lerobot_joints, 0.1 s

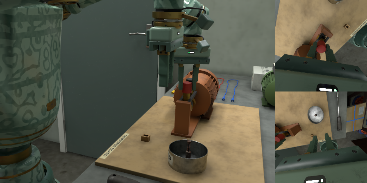R joints 108 29 -93 98 -118 109 -132, 493 -107 230, 1 0 -100, -25 -97 -1, 26. L joints 122 10 -132 78 144 -73 167, 554 92 163, -1 0 -100, -99 -11 1, 29. Torso joints 295. Base. Camera 507 -705 383, -13 95 -29, 99 14 1
{"right_j1.pos": 107.5, "right_j2.pos": 28.6, "right_j3.pos": -93.2, "right_j4.pos": 97.8, "right_j5.pos": -117.7, "right_j6.pos": 108.9, "right_j7.pos": -131.5, "right_grip.pos": 23, "left_j1.pos": 121.5, "left_j2.pos": 10.4, "left_j3.pos": -132.2, "left_j4.pos": 78.2, "left_j5.pos": 144.2, "left_j6.pos": -72.6, "left_j7.pos": 167.0, "left_grip.pos": 26, "t1.pos": 295.4, "forward.pos": 0.0, "left.pos": 0.0, "turn_left.pos": 0.0}

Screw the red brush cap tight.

{"right_j1.pos": 107.5, "right_j2.pos": 28.6, "right_j3.pos": -93.2, "right_j4.pos": 97.8, "right_j5.pos": -117.7, "right_j6.pos": 108.9, "right_j7.pos": -131.5, "right_grip.pos": 23, "left_j1.pos": 118.1, "left_j2.pos": 13.4, "left_j3.pos": -125.6, "left_j4.pos": 78.4, "left_j5.pos": 139.2, "left_j6.pos": -77.5, "left_j7.pos": 146.9, "left_grip.pos": 0, "t1.pos": 295.0, "forward.pos": 0.0, "left.pos": 0.0, "turn_left.pos": 0.0}
